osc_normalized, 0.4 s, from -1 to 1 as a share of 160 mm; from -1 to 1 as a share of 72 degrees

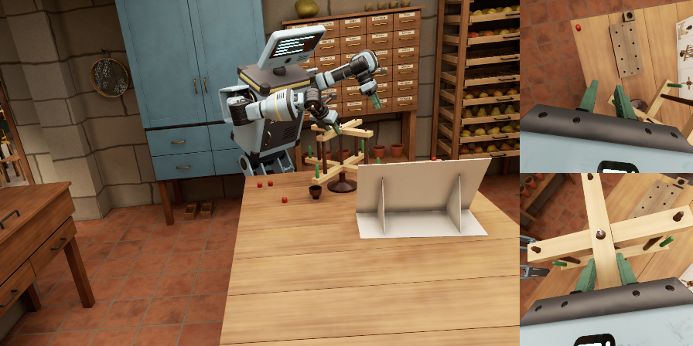R 575 -107 1083, -10 62 -78, 99 17 0, 36. L 558 207 1124, 37 19 -91, 47 -88 1, 30. Base. Camera 1759 -1282 1567, -78 51 -36, 58 81 -11

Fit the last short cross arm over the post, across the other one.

[0.000, 0.001, -0.017, 0.000, 0.000, 0.000, 0.05, 0.000, 0.000, 0.000, 0.000, 0.000, 0.000, 0.45, 0.000, 0.000, 0.000]
